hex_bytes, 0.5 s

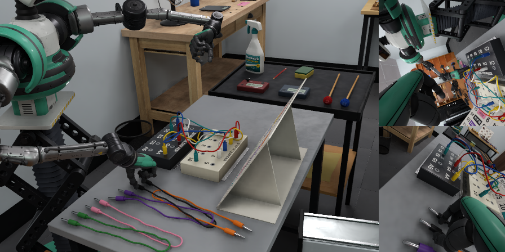R -206 725 1036, -7 100 6, 59 0 81, 8, tips 15 31 125, 15 64 126, 6 43 74, -10 41 66, -21 39 59. L 26 476 1451, 24 43 -87, 96 1 27, 8, tips 15 -30 124, 15 -63 125, 6 -43 74, -10 -40 66, -22 -39 59. Base. Camera 1550, -3 46 89, 100 7 0

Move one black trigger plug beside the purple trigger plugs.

7F3800892800800800EA9800800800800800800800800800800800800800800800800800800800800800E94800800800800800800800800800800800800800800800800800800
